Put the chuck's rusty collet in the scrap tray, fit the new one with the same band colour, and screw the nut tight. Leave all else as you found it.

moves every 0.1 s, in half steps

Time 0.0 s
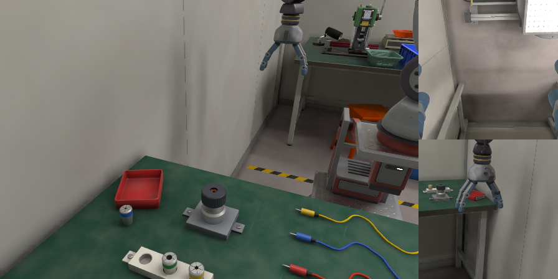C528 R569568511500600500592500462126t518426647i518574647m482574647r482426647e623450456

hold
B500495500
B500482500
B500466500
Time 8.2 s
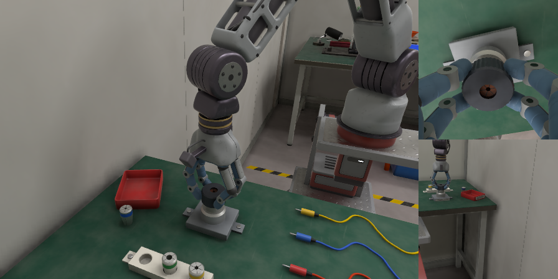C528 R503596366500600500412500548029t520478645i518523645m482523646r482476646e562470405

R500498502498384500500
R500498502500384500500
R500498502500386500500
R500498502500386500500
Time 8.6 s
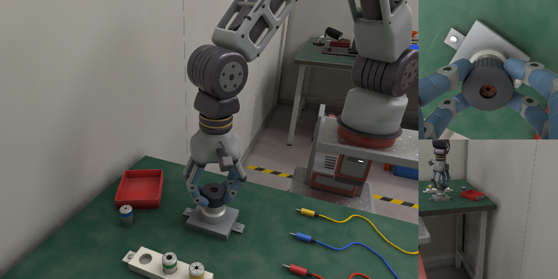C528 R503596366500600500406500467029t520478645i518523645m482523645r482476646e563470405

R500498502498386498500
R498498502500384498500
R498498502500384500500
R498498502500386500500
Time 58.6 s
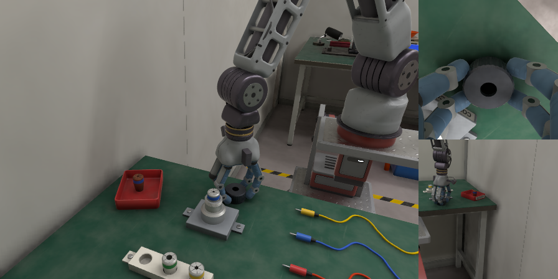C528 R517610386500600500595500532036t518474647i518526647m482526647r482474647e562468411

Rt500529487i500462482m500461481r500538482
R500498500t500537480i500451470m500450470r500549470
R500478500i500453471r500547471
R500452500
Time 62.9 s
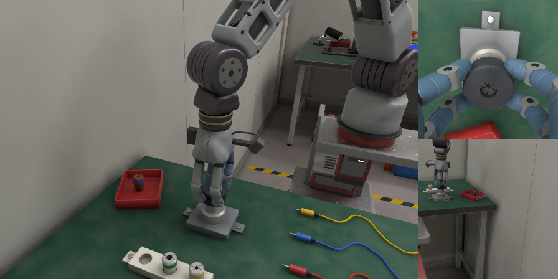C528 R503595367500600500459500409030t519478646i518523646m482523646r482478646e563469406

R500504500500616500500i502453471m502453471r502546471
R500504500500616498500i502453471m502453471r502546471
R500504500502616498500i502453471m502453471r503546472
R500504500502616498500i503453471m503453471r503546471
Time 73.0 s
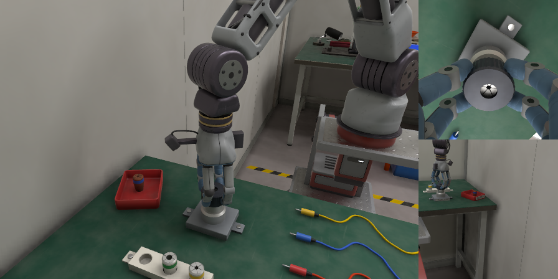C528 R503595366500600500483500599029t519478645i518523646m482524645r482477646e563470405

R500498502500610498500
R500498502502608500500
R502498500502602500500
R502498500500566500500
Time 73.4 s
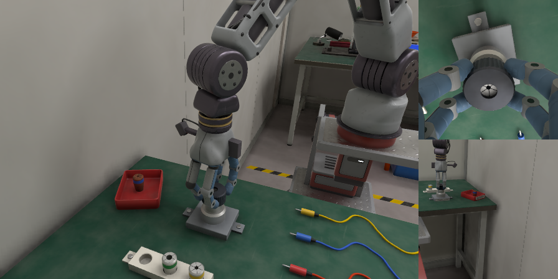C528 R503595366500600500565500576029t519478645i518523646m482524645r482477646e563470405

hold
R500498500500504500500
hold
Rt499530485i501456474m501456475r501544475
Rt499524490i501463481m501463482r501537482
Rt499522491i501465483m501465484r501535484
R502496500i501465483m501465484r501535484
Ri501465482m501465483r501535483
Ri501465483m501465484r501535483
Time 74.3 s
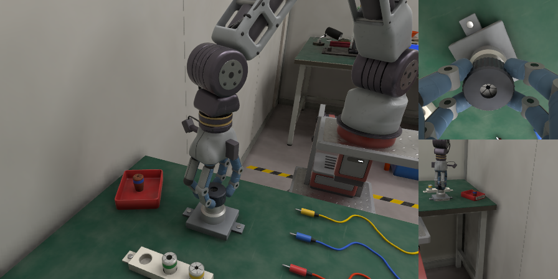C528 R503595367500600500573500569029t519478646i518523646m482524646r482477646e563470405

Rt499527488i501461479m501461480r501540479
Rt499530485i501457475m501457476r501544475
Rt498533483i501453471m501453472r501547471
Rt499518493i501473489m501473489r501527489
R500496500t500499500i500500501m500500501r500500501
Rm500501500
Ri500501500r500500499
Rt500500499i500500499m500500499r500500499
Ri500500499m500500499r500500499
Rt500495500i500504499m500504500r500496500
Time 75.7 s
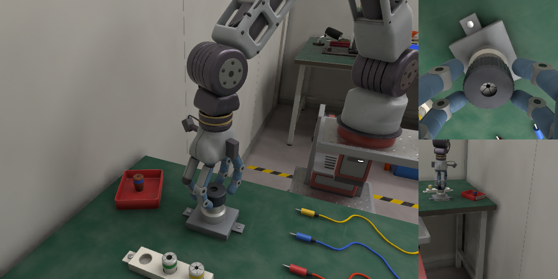C528 R503595367500600500573500569047t519469647i518531646m482532646r482469646e563469406

R500500500500434500500i500499500
R500500500500404500500
R500500500500394500500
R500500500500392500500
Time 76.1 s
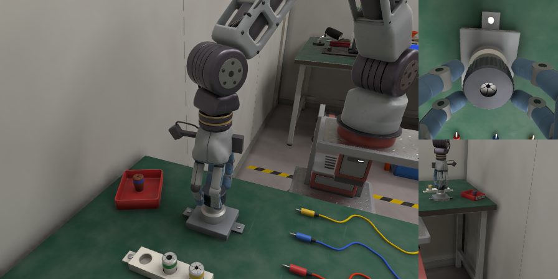C528 R503595367500600500531500595046t519469646i518531646m482532646r482469646e563469406

R500500500500390500500
R500500500500390500500
R500500500500390500500
R500500500498392500500
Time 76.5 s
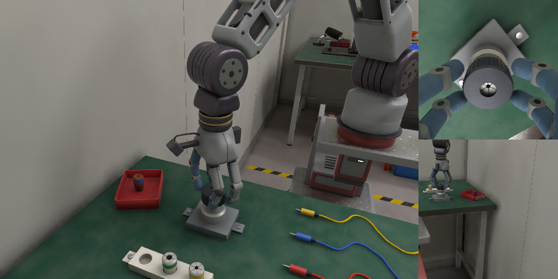C528 R503595366500600500454500589046t519469646i518531646m482532646r482469646e563469405

R500500500498392498500
R500500502500390500500
R500500500500390500500
R502500500500392500500
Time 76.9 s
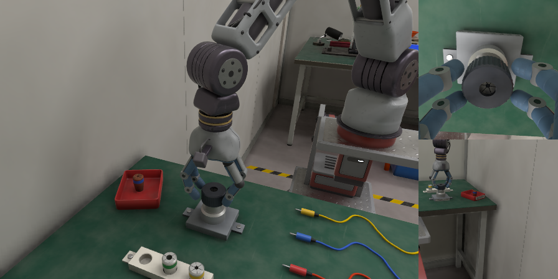C528 R503595367500600500402500520046t519469646i518531646m482532646r482469646e563469406

R500502500500392500500
R500500500500390500500
R500500500500390500500
R500500500498392500500
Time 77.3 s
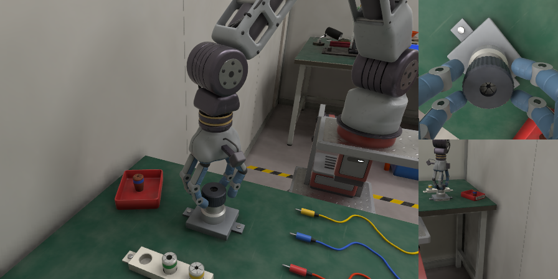C528 R503595367500600500417500444046t519469646i518531646m482532646r482469646e563469405

R500500500498392500500
R500500500500390500500
R500500500500390500500
R500500500500390500500
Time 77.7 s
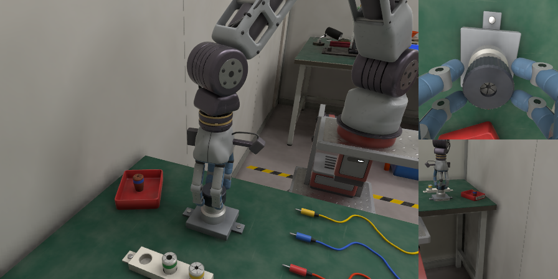C528 R503595367500600500481500402046t519469646i518531646m482532646r482469646e563469406

R500500500500392500500
R500500500500392500500
R500500500500390500500
R500500500500390500500
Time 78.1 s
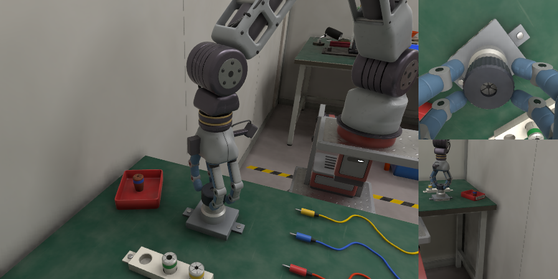C528 R503595367500600500556500417046t519469646i518531646m482532646r482469646e563469406

R500500500500392500500
R500500500500392500500
R500500500500390500500
R500500500500390500500
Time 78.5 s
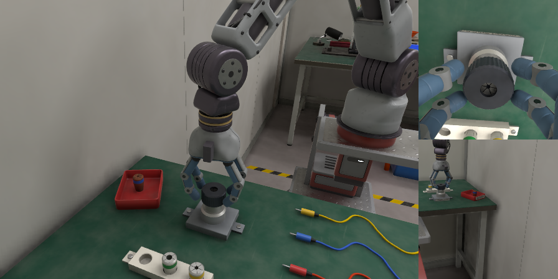C528 R503595367500600500598500482046t519469646i518531646m482532646r482469646e563469405

R500500500498392500500
R500500500498416500500
R500500500500456500500
hold
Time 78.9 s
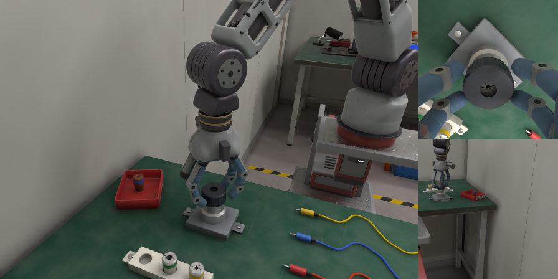C528 R503595367500600500593500538046t519469646i518531646m482532646r482469646e563469406

hold
hold
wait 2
R500502500
hold
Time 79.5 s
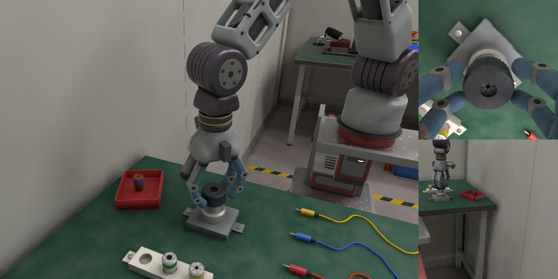C528 R503595367500600500592500540046t519469646i518531646m482532646r482469646e563470405

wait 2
Rt500503500i500498500m500497500r500503500
Rt500506500i500494500m500494500r500507500
Rt500509500i500491500m500491500r500510500
Rt500504500i500496500m500496500r500505500
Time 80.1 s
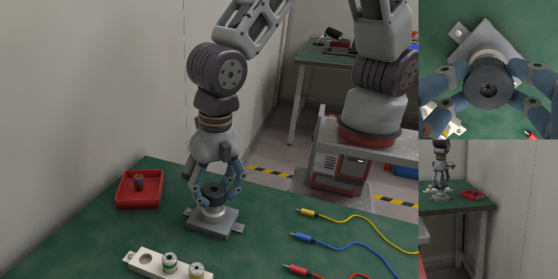C528 R503595367500600500592500539036t519474647i518527646m482527646r482474647e563470405

Rt500499500i500501500m500501500r500501500
Rt500513496i500481494m500481494r500520493
Rt500527489i500462483m500463483r500538482
Rt500535482i500452471m500452472r500549470
R500498502500524500500
R500498502500566500500r500547471
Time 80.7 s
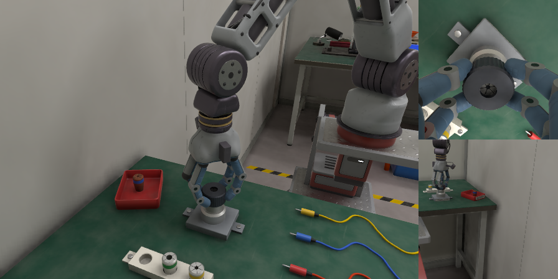C528 R503595366500600500594500534029t520478645i518523645m482523645r482477646e563470405

R500498502500596500500i500454472m500455473
R500498500500608500500
R500498500502610500500
R500498500502610500500
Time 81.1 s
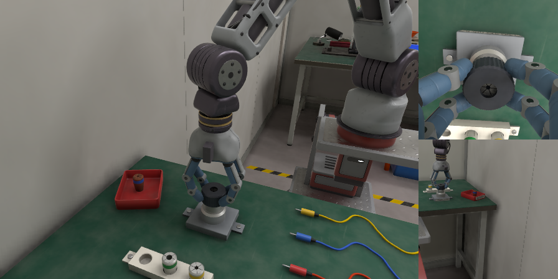C528 R503595367500600500593500462029t520478645i518523645m482523645r482477646e563470405

R500498502500610500500
R500498502500610500500
R500498500500608500500
R500498500502608500500
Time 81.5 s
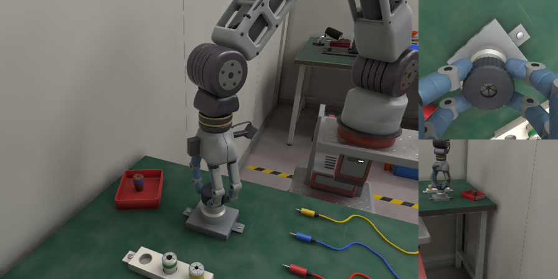C528 R503595367500600500538500408029t520478645i518524645m482523645r482477646e563470405

R500498500500610500500
R500498500500610500500
R500498500500610498500
R500498500500610498500
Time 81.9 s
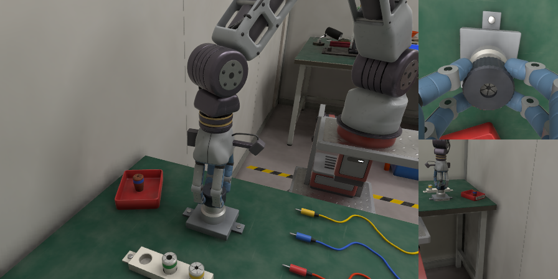C528 R503595367500600500461500408029t520478645i518523645m482523645r482477646e563470405

R500498500502610500500
R500498500502608500500
R500498500500608500500
R498498500500610500500
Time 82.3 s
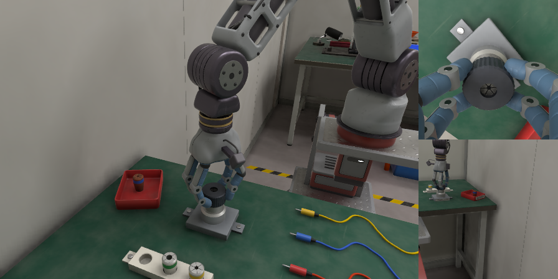C528 R503595367500600500407500463029t520478645i518523645m482523645r482477646e563470405

R498498500500610500500
R500498500500610500500
R500498500500610500500
R498498500500608500500
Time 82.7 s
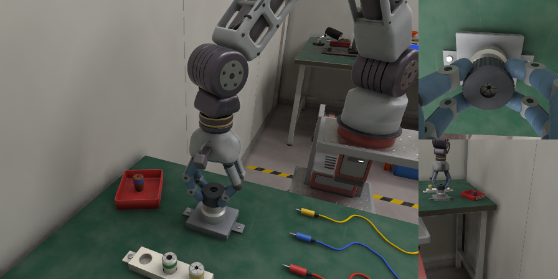C528 R503595367500600500409500540029t520478645i518523645m482523645r482477646e563470405

R498498502500608500500
R498498502500610500500
R500498502500610500500
R500498500500610500500
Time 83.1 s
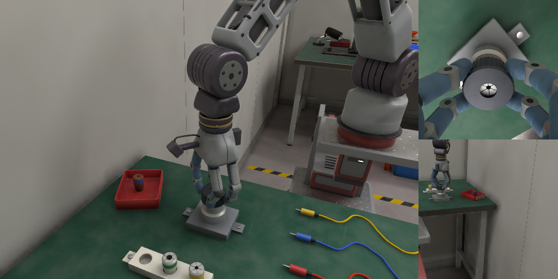C528 R503596366500600500464500593029t520478645i518523645m482523645r482477646e563470405

R500498502500610500500t498532483i501454472m501455473r501547471
R500498502500608500500i501454472m501455473r501547471
R500498502500608500500i501454472m501455473r501547471
R500498502500610500500i501454472m501455473r501547471
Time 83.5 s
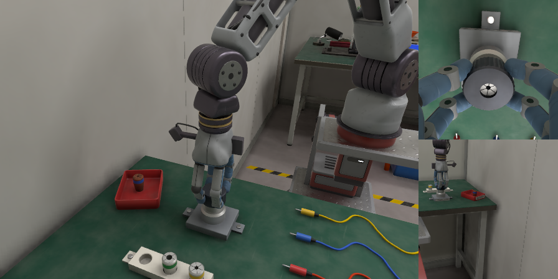C528 R503596366500600500541500591029t519478645i518523645m482523645r482477646e563470405

R500498502500586500500i501454472m501455473r501547471
R500498502500544500500i501454472m501455473r501547471
Ri501454472m501455473r501547471
Ri501454472m501455473r501547471
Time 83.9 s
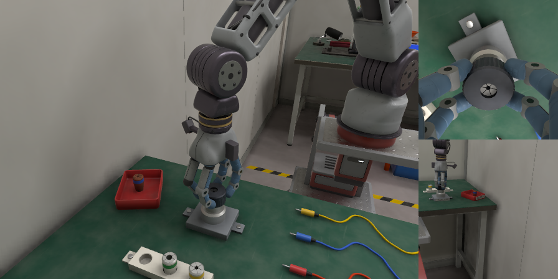C528 R503596366500600500573500568029t519478645i518523645m482523645r482477646e563470405

Ri501454472m501455473r501547471
Rt499517494i501474490m501474490r501527489
Rt500499500i500499500m500499500r500501500
Ri500500501m500500501r500500501
Ri500501500m500500499r500500499
Rt500500499m500500499r500501499
Ri500500499r500500499
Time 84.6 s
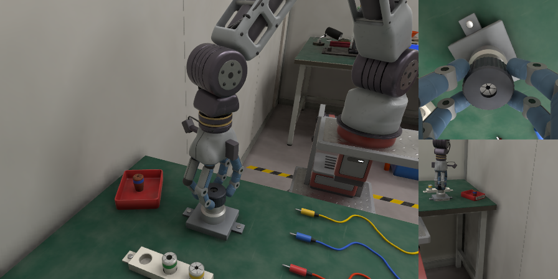C528 R503595367500600500573500568035t519475645i518526646m482526646r482474646e563470405

Rt500496500i500504500m500504500r500496500
Rt499494501i500505500m500505501r500494500
Ri500505500m500506501r500494500
Rm500503501r500497501
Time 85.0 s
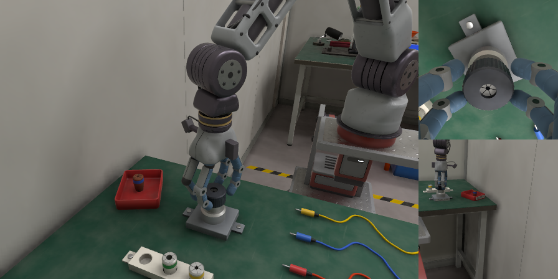C528 R503595367500600500573500569045t519469646i518531646m482531646r482469646e563470406

R500500500500476500500i500501500m500501500r500499500
R500500500500434500500r500501500
R500500500500404500500
R500500500500392500500
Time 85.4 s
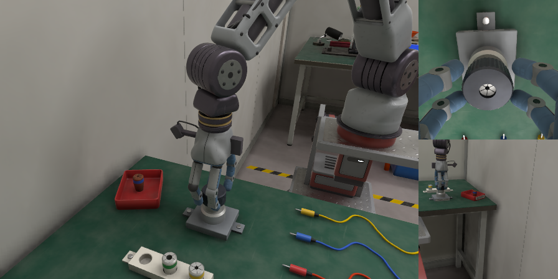C528 R503595367500600500531500595046t518469646i518531646m482531646r482469647e563470406

R500500498500390500500
R500500498500392500500
R500500500500392500500
R500500502500390500500
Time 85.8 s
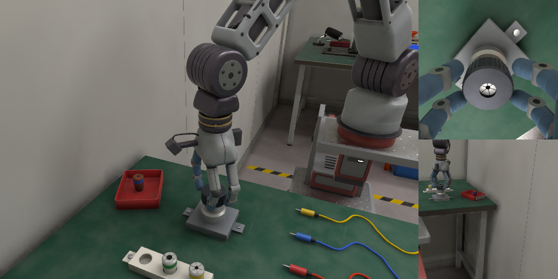C528 R503595367500600500463500593046t518469646i518531646m482531646r482469647e563470405

R500500500498390500500
R500500500498392500500
R500500500500392500500
R500500500500390500500
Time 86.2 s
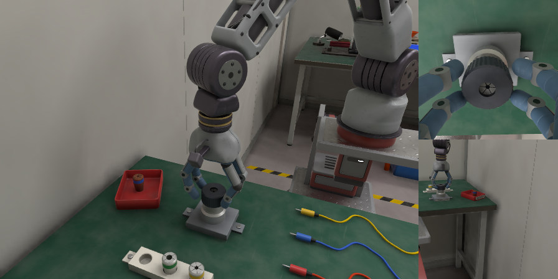C528 R503595367500600500405500530046t518469646i518531646m482531646r482469647e563470405

R500500500500390500500
R500500500500392500500
R500500500500392500500
R500500500500390500500
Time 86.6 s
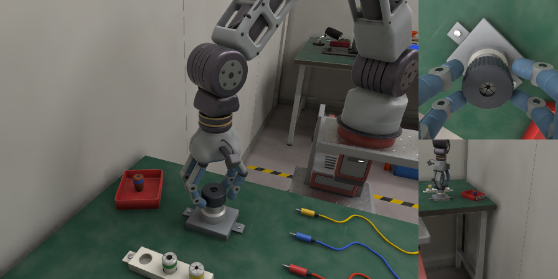C528 R503595367500600500412500453046t518469646i518531646m482531646r482469647e563470405

R500500500500390500500
R500500500500392500500
R500500500500392498500
R500500500500390498500
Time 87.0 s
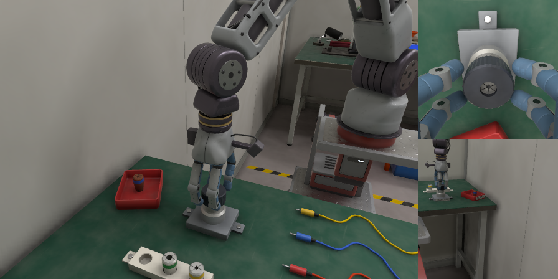C528 R503595367500600500471500404046t518469646i518531646m482531646r482469647e563470405

R500500500498390500500
R500500500498392500500
R500500500500392500500
R500502500500390500500
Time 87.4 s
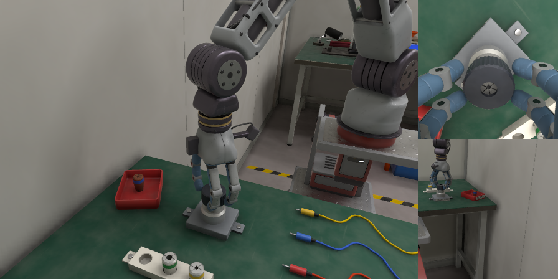C528 R503595367500600500539500408046t518469646i518531646m482531646r482469647e563470405

R500500500500390500500
R500500500500390500500
R500500500500392500500
R500500500500392500500
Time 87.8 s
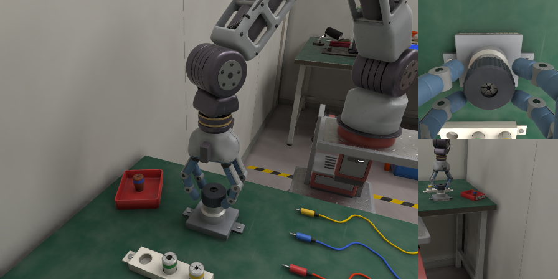C528 R503595367500600500596500472046t518469646i518531646m482531646r482469647e563470405

R500500500498390500500
R500500500498390500500
R500500500500414500500
R500500500500456500500
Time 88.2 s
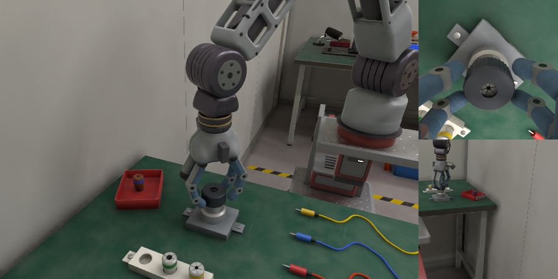C528 R503595367500600500594500535046t518469646i518531646m482531646r482469647e563470405

hold
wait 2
Rt500503500i500497500m500497500r500503500
Rt500506500i500494500m500493500r500507500
Rt500509500i500491500m500490500r500510500
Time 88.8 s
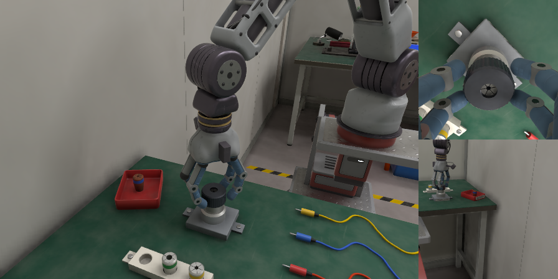C528 R503595367500600500592500540041t518472646i518529646m482529646r482472647e563470405

Rt500504500i500496500m500495500r500505500
Rt500499500i500501500m500499500r500501500
Rt500513496i500481494m500480493r500521493
Rt500527489i500463483m500461482r500539481
Rt500535481i500452471m500450469r500549469
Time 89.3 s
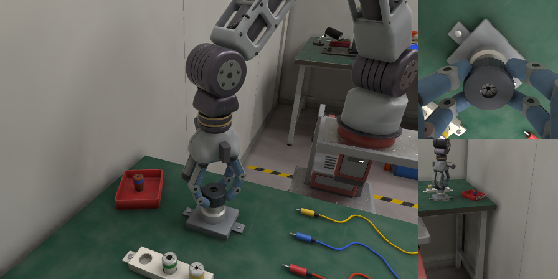C528 R503595367500600500592500540031t519478646i518524646m482525646r482476646e562470405

R500500500500524500500t500533482m500452470
R500498500500564500500t499530485i500456475m500455474r500545473
R500498500502594500500t499523490i500464483m500463482r500538481
R500498500502606500500t499522491i500466484m500464483r500536483
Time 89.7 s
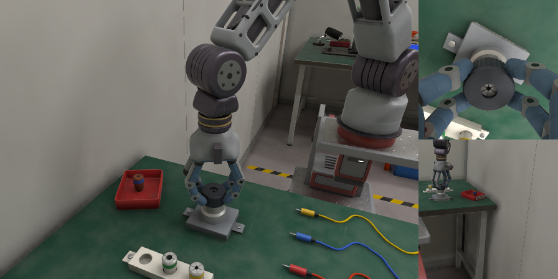C528 R503596367500600500599500511029t520479645i518524645m482524646r482477646e562470405

R500498500500608500500t499525488i500461480m500460479r500540479
R500498500500608500500t499529485i500457476m500456475r500544474
R500498500502606500500t499532483i500454472m500453471r500548470
R500498500502606500500
